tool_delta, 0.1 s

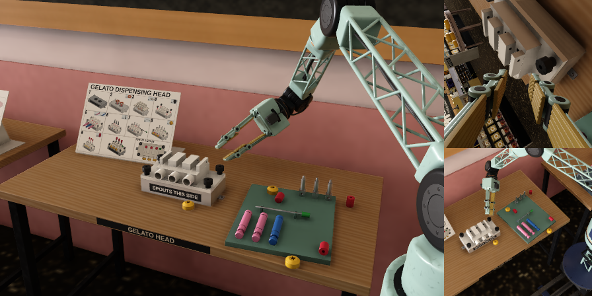R 28 609 1387, -77 46 -44, 58 80 -18, 38. Base. Camera 765, 1 40 92, 100 -2 0

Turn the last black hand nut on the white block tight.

R496493499485500468500 B500500500
